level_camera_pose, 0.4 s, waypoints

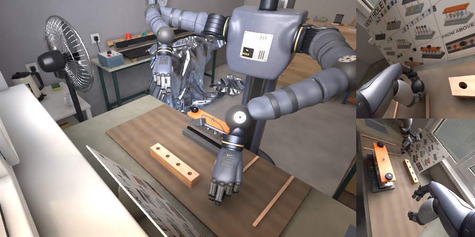R -48 416 821, 0 100 0, -10 0 -100, 36, tips 15 21 125, 24 72 125, 6 72 125, -10 40 66, -22 40 59. L 110 530 394, 0 100 0, 35 0 94, 33, tips 15 -23 124, 24 -71 125, 6 -72 125, -10 -40 63, -21 -40 57. Base. Camera 596, -1 57 82, 100 1 0
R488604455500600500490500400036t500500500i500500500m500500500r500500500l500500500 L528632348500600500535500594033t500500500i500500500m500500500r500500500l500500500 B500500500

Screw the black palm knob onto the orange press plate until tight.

R488604455500600499490500400036m501500500 L529623369500600500535500594019t501490498i499505499m499506499r500500495l501499497
